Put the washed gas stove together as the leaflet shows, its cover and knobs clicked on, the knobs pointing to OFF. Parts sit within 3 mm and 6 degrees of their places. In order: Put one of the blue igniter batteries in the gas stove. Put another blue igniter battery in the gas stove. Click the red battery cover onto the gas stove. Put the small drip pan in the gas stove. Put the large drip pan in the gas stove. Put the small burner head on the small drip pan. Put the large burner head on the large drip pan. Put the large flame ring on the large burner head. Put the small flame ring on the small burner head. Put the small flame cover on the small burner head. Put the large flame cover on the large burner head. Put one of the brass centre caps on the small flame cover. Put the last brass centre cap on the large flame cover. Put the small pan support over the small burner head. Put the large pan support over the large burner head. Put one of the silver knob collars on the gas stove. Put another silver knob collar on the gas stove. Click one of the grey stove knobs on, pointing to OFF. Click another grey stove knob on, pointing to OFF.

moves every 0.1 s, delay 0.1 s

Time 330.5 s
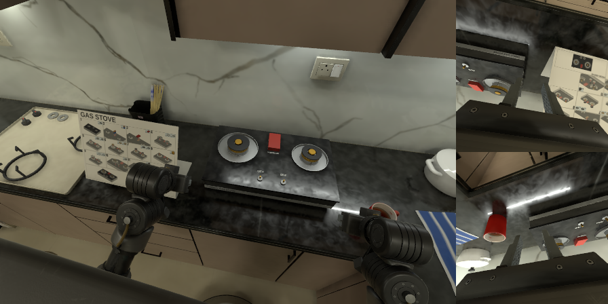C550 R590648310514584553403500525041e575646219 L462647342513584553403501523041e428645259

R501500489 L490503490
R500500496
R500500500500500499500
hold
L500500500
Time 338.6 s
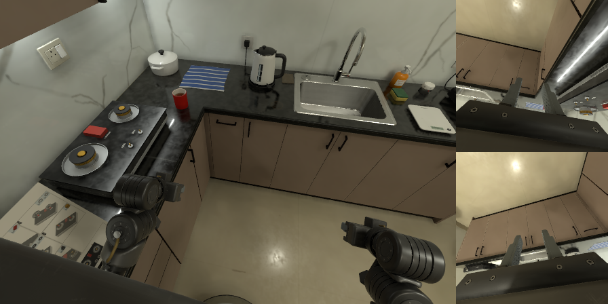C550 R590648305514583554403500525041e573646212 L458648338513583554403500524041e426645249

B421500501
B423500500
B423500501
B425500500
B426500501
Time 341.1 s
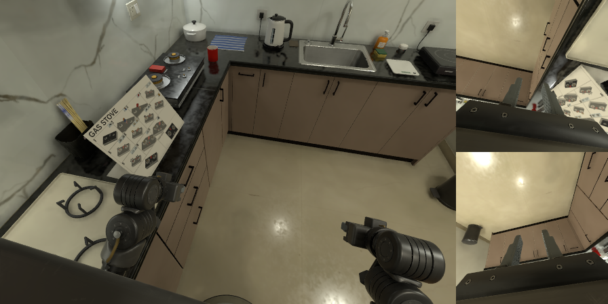C550 R590648305514583554403500525041e573646213 L459648338513583554403500524041e426645250

B493500500
hold
B499500504
B500500510
B500500519
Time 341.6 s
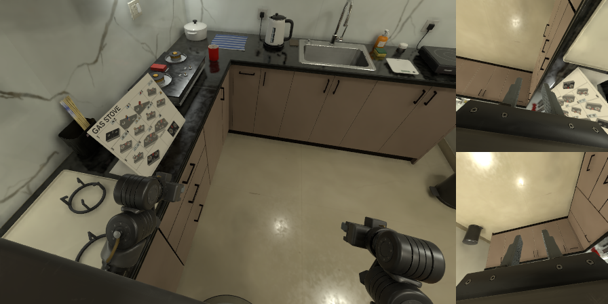C550 R590648305514583554403500525041e573646213 L458648338513583554403500524041e426645249

B500500528
B500500536
R499500501 L498500500 B500500543
R499500501 B500500550
B500500557
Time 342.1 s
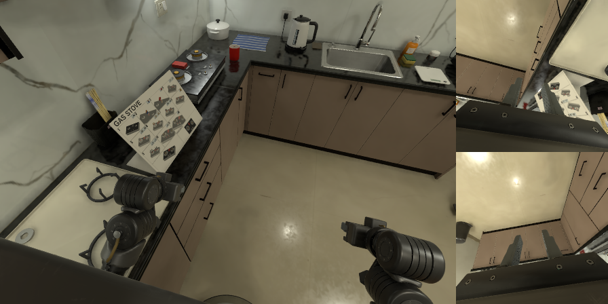C550 R590648305514583554403500525041e573646213 L458648338513583554403500524041e426645250

B500500562
B500500568
R499500500 L499500499 B500500573
B500500577
B500500581
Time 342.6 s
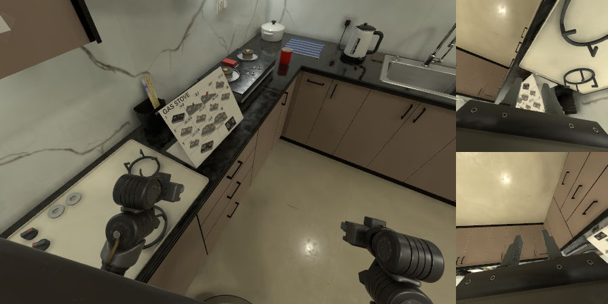C550 R590648306514583554403500525041e573646213 L458648338513583554403500524041e426645249

B500500584
B500500585
B500500586
B500500586
B500500586
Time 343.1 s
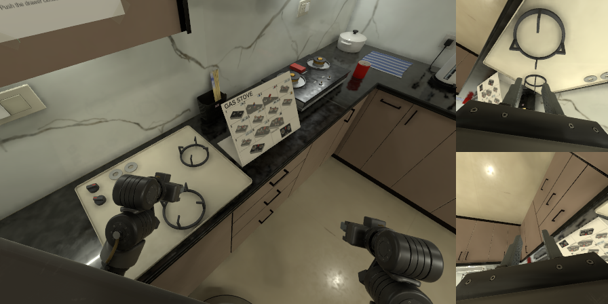C550 R590648306514583554403500525041e573646213 L458648338513583554403500524041e426645249

B500500584
B500500583
B500500579
B500500575
B500500570
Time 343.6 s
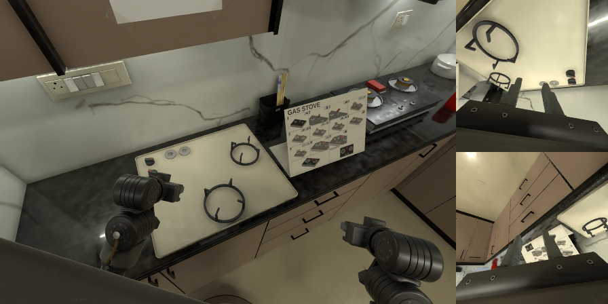C550 R590648306514583554403500525041e574646215 L458648338513583554403500524041e425645247

B500500565
B500500560
B500500553
B500500546
L501500500 B500500539
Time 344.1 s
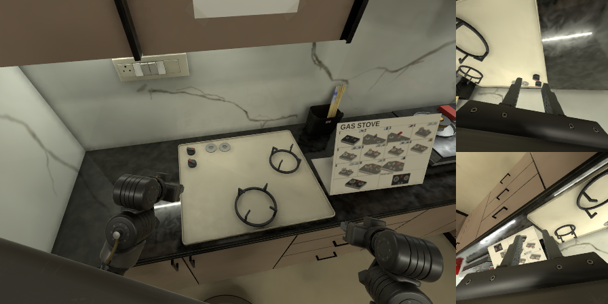C550 R590648306514583554403500525041e574646214 L458648338513583554403500524041e426645248

R501500500 B500500531
R501500499 B500500523
B500500515
R501500499 L501500501
hold
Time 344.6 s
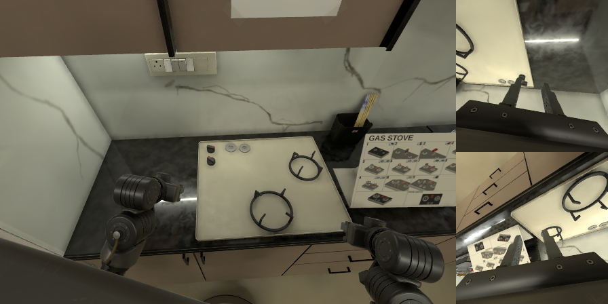C550 R590648305514583554403500525041e573646213 L458648338513583554403500524041e426645249

hold
hold
hold
hold
R498505515499503501481 L515505497499503501481
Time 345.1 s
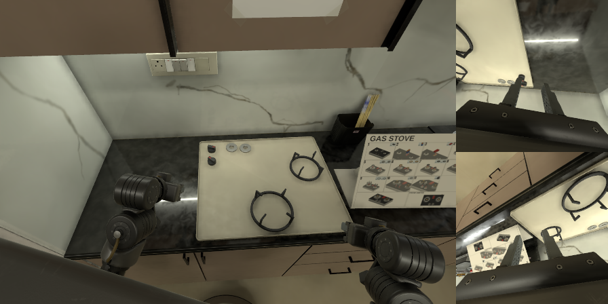C550 R590648305514583554403500525041e573646212 L458648338513583554403500524041e426645250

R496510532497506501500 L532510494497506501500
R494515548496508502500 L548515493496509502500
R493517557495510503500 L557517492495510502500
R492518563495511503500 L562519490495512503500
R491518564495511503500 L563519488494512502500
